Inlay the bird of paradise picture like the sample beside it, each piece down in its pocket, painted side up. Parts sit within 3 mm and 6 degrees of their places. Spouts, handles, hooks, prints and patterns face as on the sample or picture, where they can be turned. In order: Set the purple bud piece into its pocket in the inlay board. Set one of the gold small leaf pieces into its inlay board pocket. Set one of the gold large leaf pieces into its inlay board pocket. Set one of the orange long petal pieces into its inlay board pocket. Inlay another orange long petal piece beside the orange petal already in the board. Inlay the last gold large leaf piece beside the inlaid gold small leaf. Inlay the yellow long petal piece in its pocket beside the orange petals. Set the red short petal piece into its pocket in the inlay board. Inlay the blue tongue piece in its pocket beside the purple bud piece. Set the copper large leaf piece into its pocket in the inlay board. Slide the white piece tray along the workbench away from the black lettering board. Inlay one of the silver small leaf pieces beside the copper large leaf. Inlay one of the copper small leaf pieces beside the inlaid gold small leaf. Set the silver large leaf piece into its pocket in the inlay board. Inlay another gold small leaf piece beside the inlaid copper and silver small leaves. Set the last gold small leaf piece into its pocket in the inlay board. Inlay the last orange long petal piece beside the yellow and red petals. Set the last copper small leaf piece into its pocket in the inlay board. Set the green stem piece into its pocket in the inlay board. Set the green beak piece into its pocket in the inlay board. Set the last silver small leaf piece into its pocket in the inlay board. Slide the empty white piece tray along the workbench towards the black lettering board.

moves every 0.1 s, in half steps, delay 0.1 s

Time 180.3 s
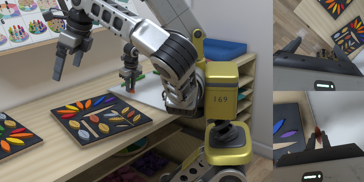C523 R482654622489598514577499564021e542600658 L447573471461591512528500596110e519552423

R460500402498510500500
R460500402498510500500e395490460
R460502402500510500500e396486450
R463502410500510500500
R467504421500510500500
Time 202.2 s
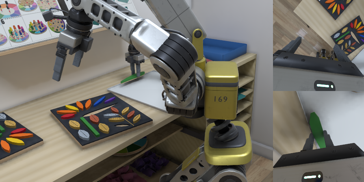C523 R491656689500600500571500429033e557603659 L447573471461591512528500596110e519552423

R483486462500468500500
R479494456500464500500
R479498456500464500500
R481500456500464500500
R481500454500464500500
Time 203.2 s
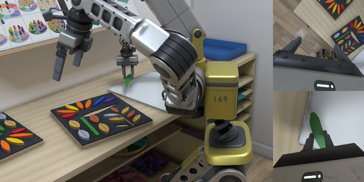C523 R481654666500600500599500488033e552603659 L447573471461591512528500596110e519552423

R481498456500464500500
R481500456500464500500
R481500454500464500500
R479500454500462500500e476494499
R479500456500462500500
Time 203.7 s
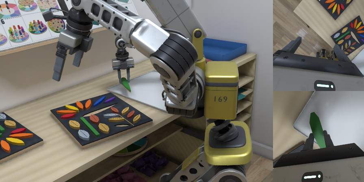C523 R475654652500600500596500527033e547603658 L447573471461591512528500596110e519552423

R479500456500464500500
R481500456500464500500
R481498454500464500500
R481500454500464500500
R481500456498464500500
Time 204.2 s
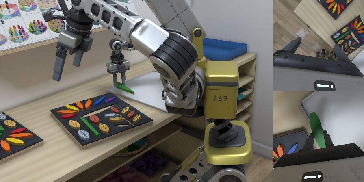C523 R470654641500600500583500555033e539603657 L447573471461591512528500596110e519552423

R479500456498462500500
R479500454500462500500
R481500454500464500500
R481500456500464500500e467494492
R481500456500464500500
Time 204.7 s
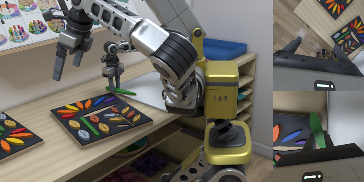C523 R464654629500600500559500581033e531603655 L447573471461591512528500596110e519552423

R479498456500464500500
R479498454500464500500
R481500456500464500500
R481500456500464500500
R481500456498462500500
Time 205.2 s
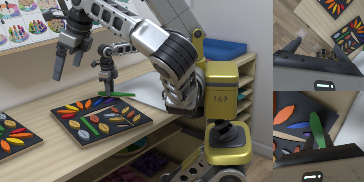C523 R458654615500600500525500597033e521603650 L447573471461591512528500596110e519552423

R481500454500462500500
R479500454500464500500
R479500456500464500500
R481500456500464502500
R481500454500464502500
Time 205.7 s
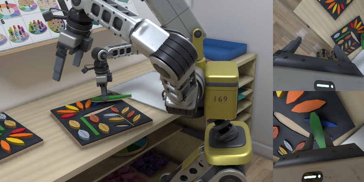C523 R453654604500600500493500600033e512603644 L447573471461591512528500596110e519552423

R479498454500464500500
R479500456500464500500
R481500456498464500500
R481502458498464500500
R483502460500468500500
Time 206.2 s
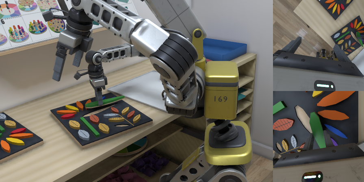C523 R448654592500600500459500591033e503604637 L447573471461591512528500596110e519552423

R486504467500474500500
R489504477500482500500
R494504487500488500500
hold
hold
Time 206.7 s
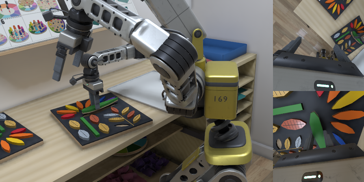C523 R445655585500600500443500582033e499604633 L447573471461591512528500596110e519552423

hold
R500508500
R498516500
R498518500e500500500
R500514500
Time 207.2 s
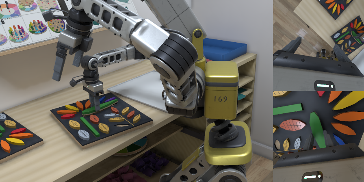C523 R445658585500600500443500582033e499605633 L447573471461591512528500596110e519552423

R500510500
R500510500
R500506500
hold
hold
R500502500500500500510
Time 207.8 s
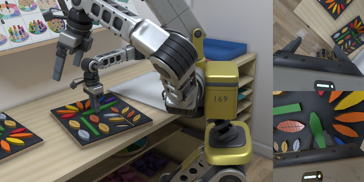C523 R445660585500600500443500582033e499605633 L447573471461591512528500596110e519552423

R500502500500500500508
hold
hold
R500490500
R500474500
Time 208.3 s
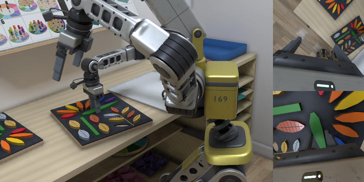C523 R445659585500600500443500582041e499605633 L447573471461591512528500596110e519552423

R507464507500496500500
R518466520500492500500
R533472539500484500496
R547480555500478500500
R558486568500472500500
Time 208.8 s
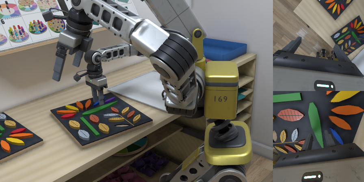C523 R452651593500600500434500575037e506602640 L447573471461591512528500596110e519552423

R565494573500470500500
R567498577500468500500
R567500579500468498500
R569500579500468498500
R569502579502468498500
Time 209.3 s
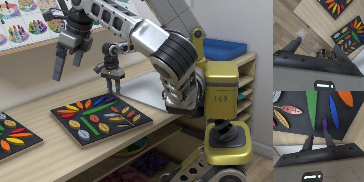C523 R470650614500600500415500552037e530602654 L447573471461591512528500596110e519552423

R567500579502468500500
R567500579500468500500
R569500579500468498500
R567500577500466498500
R567500577500466500500
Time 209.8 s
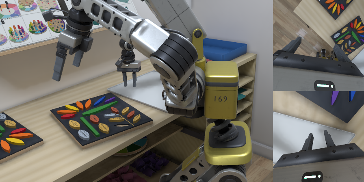C523 R488650635500600500403500524037e556603659 L447573471461591512528500596110e519552423

R567500579502468500500
R567500579502468500500
R567500579500468498500
R569500579500466498500e570502482
R567500579502466500500e564504481
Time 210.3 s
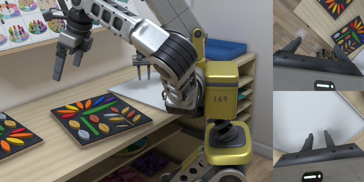C523 R507650657500600500400500494037e579602655 L447573471461591512528500596110e519552423

R567502579502468500500e556504479
R567506579500468500500e548500480
R565514575500468500500e540502481
R560520568500470500500e531502486
R549526555502476498500
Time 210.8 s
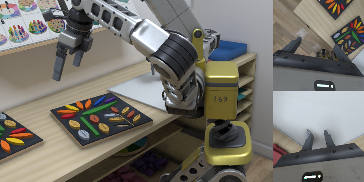C523 R525653677499600499406499465037e592603650 L447573471461591512528500596110e519552423

R535530540502484500500
R521526524502490500500
R509514509
hold
R498500500500500500500
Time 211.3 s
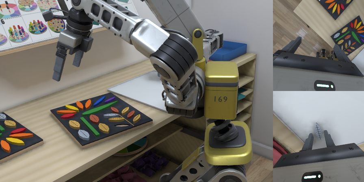C523 R530658683500600500409500458037e594602649 L447573471461591512528500596110e519552423

hold
hold
hold
R500512500500498500500
R500526500500496500500
R500526500
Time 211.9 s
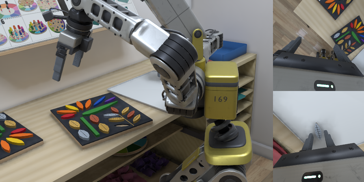C523 R530660684500600500410500457037e593602649 L447573471461591512528500596110e519552423

R500520500
R500510500
hold
hold
R500500500500500500475
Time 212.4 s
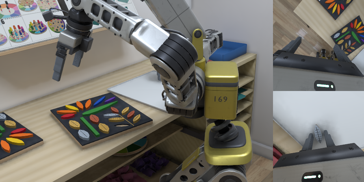C523 R530664684500600500410500456037e593602649 L447573471461591512528500596110e519552423

hold
hold
hold
R500490500
R500470498
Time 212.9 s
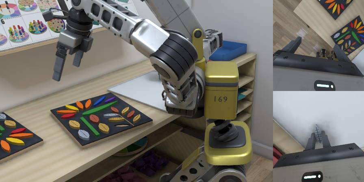C523 R530663684500600500410500456021e593602649 L447573471461591512528500596110e519552423

R493458491500498500500
R482460480500494500500
R465468462500490500500
R451474443500484500500e478506515
R441484428500480500500e470508516
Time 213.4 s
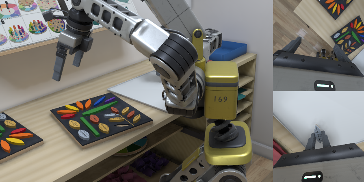C523 R521653673500600501415500447021e591602650 L447573471461591512528500596110e519552423

R436492419498480500500
R438498413498478500500
R437500411500478500500
R439500408500478500500
R443500408498476500500
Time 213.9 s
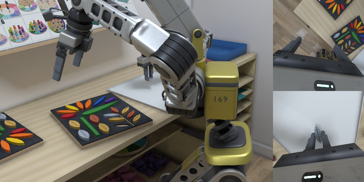C523 R506652652500600501426501433021e578602656 L447573471461591512528500596110e519552423

R447500405498476500500
R449500405500478500500
R451500403500478500500
R454500401498476500500e412498506
R458500400498476500500e407494499 Le500496498
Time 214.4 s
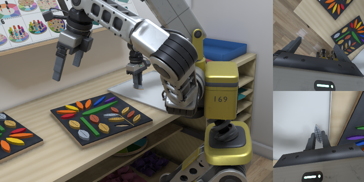C523 R491652622500600500445500417021e556603659 L447572471461591512528500596110e519552423

R460502400500478500500e403498493
R464500397500478500500e400500485
R466500397498476500500e399496475 Le500498502
R470500397498476500500
R472500395500478500500
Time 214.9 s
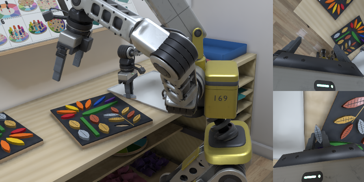C523 R483652597501600500462500407021e528602653 L447573471461591512528500596110e519551423

R476500394500478502500
R480500394498476502500
R484500393498478500500e412494432 Le500500502
R486502393498478500500
R488506397500478500500
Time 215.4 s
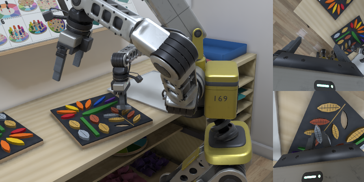C523 R478653568500600500482500402021e502601636 L447573471461591512528500596110e519551423

R491510404500480500500
R495512422498484500500
R498514446498490500500
R500512468500494500500
hold
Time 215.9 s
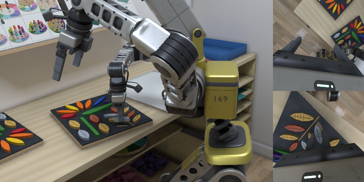C523 R477656549500600500495500400021e490603620 L447573471461591512528500596110e519551423

R500500498
R498500500498500500500
R500500500
hold
R500504500
